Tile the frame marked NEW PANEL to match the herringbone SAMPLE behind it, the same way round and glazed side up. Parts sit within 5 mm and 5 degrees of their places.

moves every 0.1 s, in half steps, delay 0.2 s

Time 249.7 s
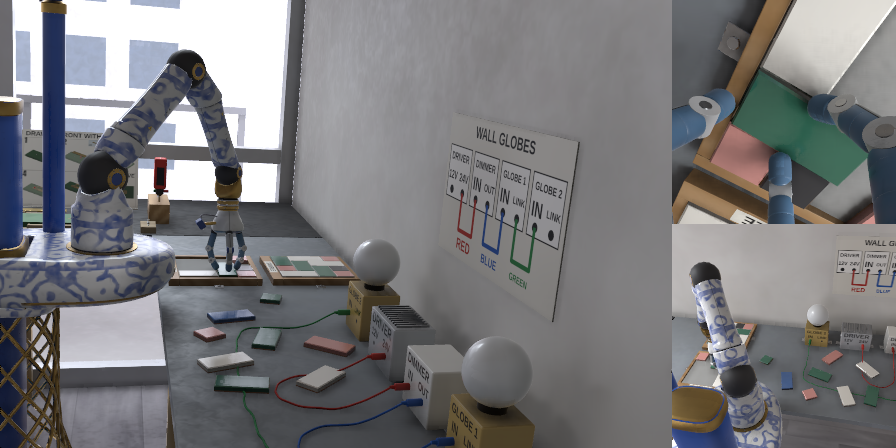C513 R441653762505599487475513596054t500455647i526512650m472513650e412523733

hold
R500500500i493499499m507499499
Ri499500500m499500500
Rt500499500i501501500
Rt500498500i502501500m498501500
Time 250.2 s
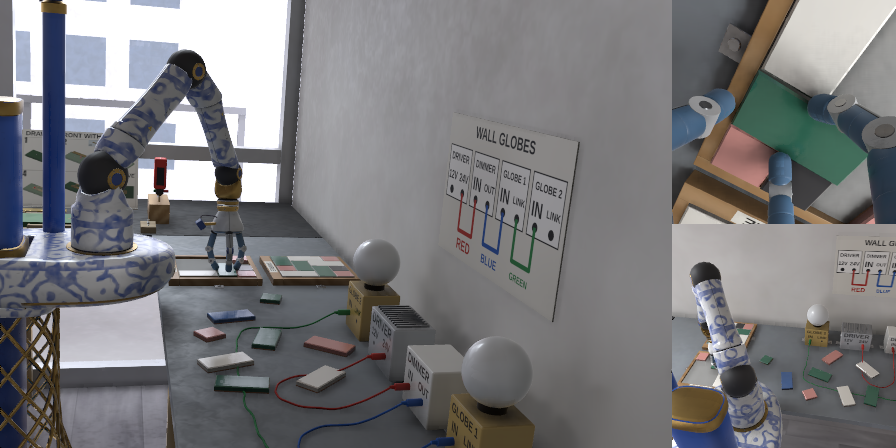C513 R441653762505599487476513596054t500455647i526512651m471513651e412523733

R500500500t500493500i506505498m495505498
Rt500488500i512509497m488510497
Rt500491500i513510497
Rt500497500i509506498m493506498
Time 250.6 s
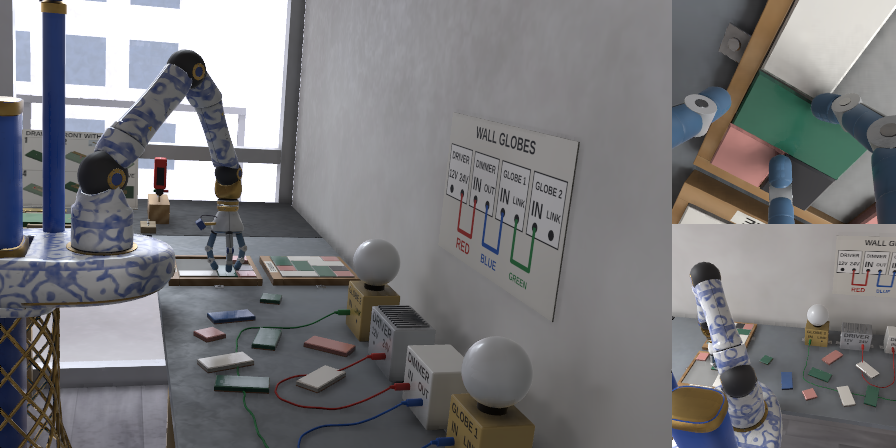C513 R441653762505599487476513596067t500448647i531516649m467517649e413523733

R500498500t500502500i503503499m498502499
R501490498t500504500m501501499
R502482492t500504500
R507472477500502500500t500504500
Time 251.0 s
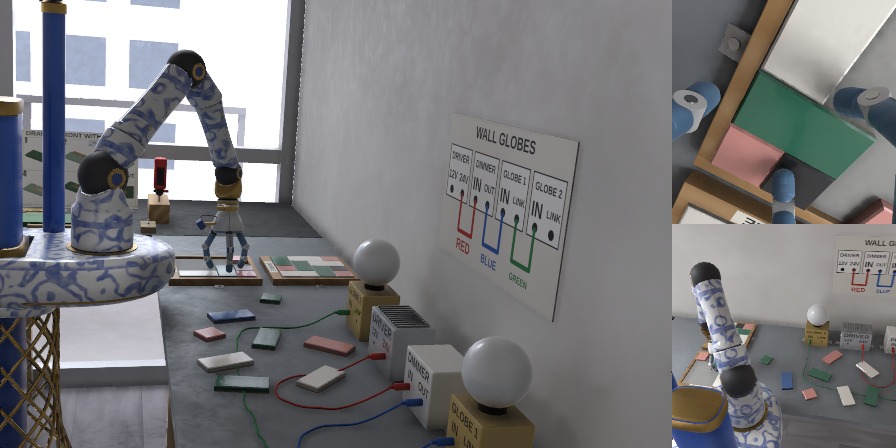C513 R441652762505599487476513596080t500446647i539523647m460523647e412523732

R515464460500504500500t500504500
R522466435500506500500t500505500
R528472414499508502500t500505500
R535482395499508502500
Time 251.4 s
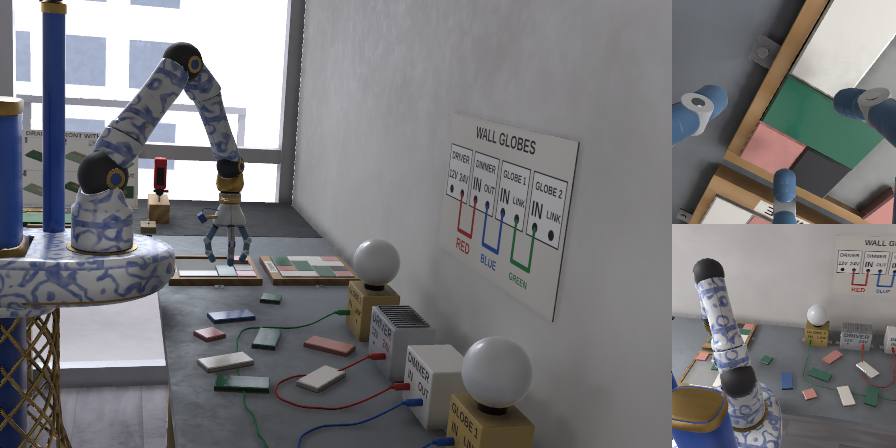C513 R443646756505599488478513597077t500451647i539523647m461523647e411519727

R540492381500510500500
R540498375500510500500
R541500373499510502500
R543500374499512502500
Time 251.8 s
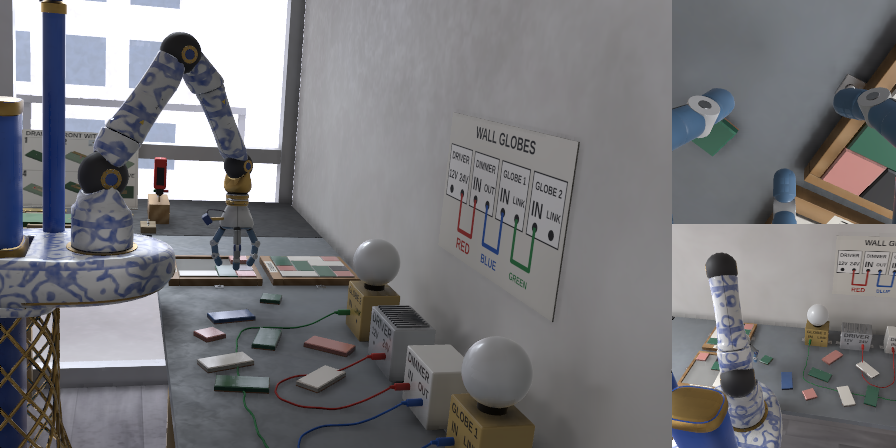C513 R450643732503599488484512598074t500455647i539523647m461523647e412513714

R543500374500512500500
R542500376500512500500
R540500375500510500500
R543500374500510500500
